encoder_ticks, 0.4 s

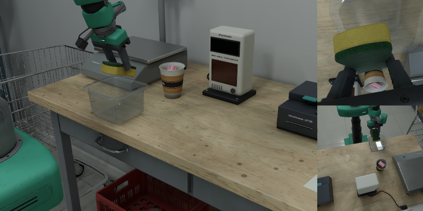R joints -11 5 3 32 -25 5 27, 522 80 181, 37 3 -93, -7 100 1, 47. Torso joints 425. Camera -244 -802 561, 66 63 -41, 68 -74 -4
1920,2106,2079,2412,1765,2109,2359,47,425

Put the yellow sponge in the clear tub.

1866,2121,2068,2398,1812,2126,2408,46,425
